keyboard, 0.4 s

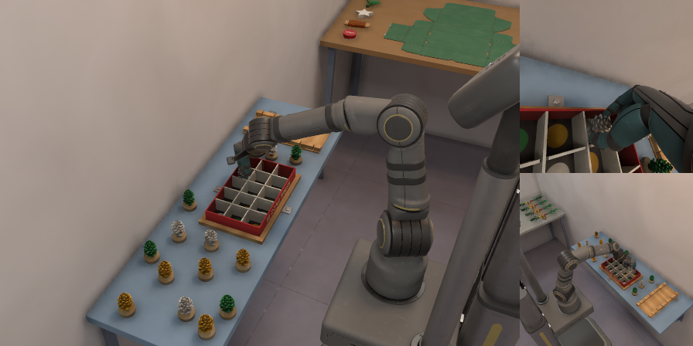R -45 917 1081, 0 100 0, -37 0 93, 17, tips 12 18 105, 12 60 105, 6 37 54. Base. Camera 966, 0 65 76, 100 0 0

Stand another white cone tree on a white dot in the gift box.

> d14 r35 w21 z5 thumb 0 -5 0 index 0 5 0 middle 0 0 5
